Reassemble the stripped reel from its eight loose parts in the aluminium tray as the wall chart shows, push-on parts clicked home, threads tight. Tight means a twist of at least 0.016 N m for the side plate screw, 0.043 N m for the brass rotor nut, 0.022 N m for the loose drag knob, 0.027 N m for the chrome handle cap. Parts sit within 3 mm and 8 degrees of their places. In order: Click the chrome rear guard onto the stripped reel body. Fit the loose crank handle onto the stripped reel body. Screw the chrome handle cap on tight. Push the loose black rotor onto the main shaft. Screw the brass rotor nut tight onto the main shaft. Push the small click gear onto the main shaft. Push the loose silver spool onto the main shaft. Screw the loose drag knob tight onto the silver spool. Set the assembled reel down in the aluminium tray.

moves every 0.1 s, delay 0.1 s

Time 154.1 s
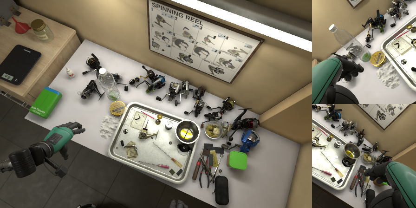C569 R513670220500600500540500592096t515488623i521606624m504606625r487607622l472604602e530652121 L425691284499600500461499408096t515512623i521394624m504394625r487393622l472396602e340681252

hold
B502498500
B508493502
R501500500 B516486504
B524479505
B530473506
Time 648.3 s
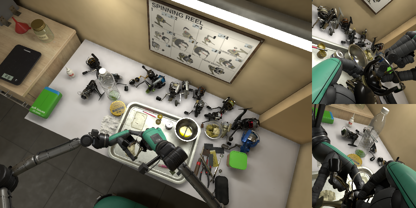C569 R495704287477597498457491590000t514539624i517554624m507544565r490542557l478541552e567669200 L486716282580514442445477420084t515505625i523409626m505403626r490457556l478458551e361693250

Rt500500499i500501500m500500501r501499501l500500501
R500499499t500499500 Lt501461501
R500498499t501499500i500502500r500500501
R501496499502491500500t501499500
R501495500506474500500
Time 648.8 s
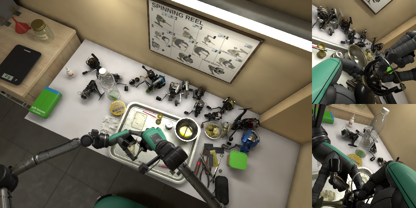C569 R495704287477597498456492589000t513537624i517555624m507544566r490542558l478541553e567669200 L486715282580514442445477420084t515505625i523409626m505403626r490457556l478458551e361692250

R501496500509461500500t500499500m500500501r500500501
R500497500510455501500t500498500i499502501m500500502r500500502l500500502
R500499500510454501500t501497500i499503501m500501504l501497503e481513521
R500500500510453501500t501497501i499503501m500499506r500500502l501498504
R500499500511453501500r500500502l500500503
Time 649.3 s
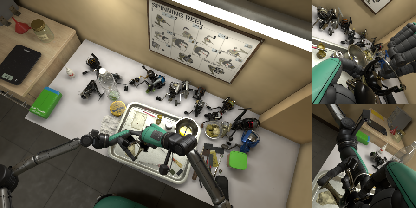C569 R496703287478597498410480539002t514535624i516558625m507545569r490542560l478540555e560676208 L486716282580514442445477420084t515505625i524409626m505403626r490457556l478458551e361693250

R499499500511453501500m499499504l500501503
R499500500510453500500i499501500r500500502l500500502e458490532
R499500500510453500500m500500502r500500502
R500499499508463500500i500501500m500500501r500500502
R500499499504480499500r500500502l501500501
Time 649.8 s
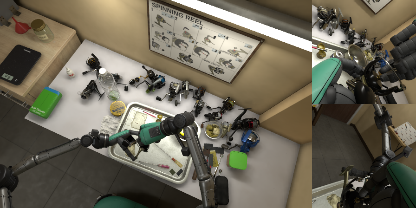C569 R495703287476597498412477459004t515533625i516560625m506543574r490542563l478539559e540673222 L486716282580514442445477420084t515505625i524409626m505403626r490457556l478458551e361693250

hold
Rr500499501
Rr500499501
R499501500
R498505500r500499501
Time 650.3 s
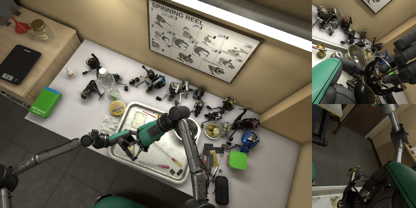C569 R495703286477597498416479450004t515533625i516561625m506543574r490541565l479539560e538672223 L486716282580514442445477420084t514505625i524409626m505403626r490457556l478458551e361693250

R498510499t500503500i500498500
R499508499t500503499i500499500
Rt501508498i501494499m500500498r500500498l500500498
Rt501508498i501493498m500500497r500500497
Rm500500497r500500497l500500497
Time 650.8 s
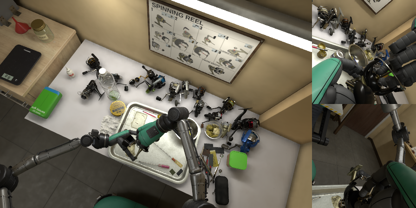C569 R495705286477597498416479450000t515538624i516558625m506543573r490540565l479540559e538674223 L486716282580514442445477420084t513505625i523409626m505403626r490457556l478458551e361693250

Rm500500497r500500497
R499501500500502500500m500500497r500500497l501500498 Lt505462501
R499502500497515500500m500500497r500500497l501501498
R500502500493530500500m500500497r500500497l500501498e533510481
R501502499491539500500
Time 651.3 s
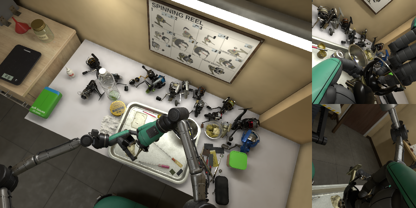C569 R494705287478597498410479461000t515538624i516556624m506544568r490540560l479540555e544676220 L486716282580514442445476420084t514505625i523409626m505403626r490457556l478458551e361693250

R501501499491542500500m500500497r500501498l500500498
R500501499491542500500
R499501499491541500500e532500471
R499502499491541500500t501505498i500498499m500501499r499501499l500501499
R499502499491541500500
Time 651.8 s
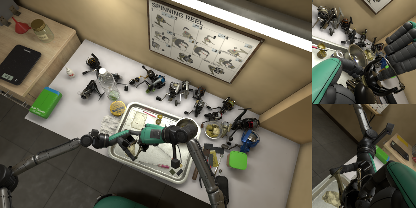C569 R495705287478597498407480532000t515538624i517556624m506544565r490541558l479540553e561677207 L486716282580514442446476420084t515506625i523409626m505403626r490457556l478458551e361692250

R500502499491541500500
R499502499492540499500
R499502499492540499500e510478489
R499501499492537500500
R499501500495525500500
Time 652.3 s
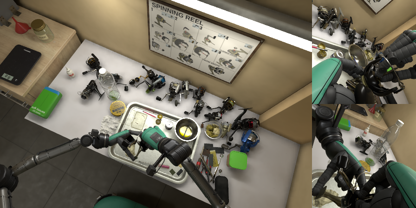C569 R495705287478597498449490586000t514538623i516556624m506545565r490542557l478541552e567668200 L486716282580514442445476420084t515506625i523409626m505403626r490457556l478458551e361693250

hold
Lt501461501i499522500m501518499
Rt502505499i500499500r500501500
hold
R499501499t501503499
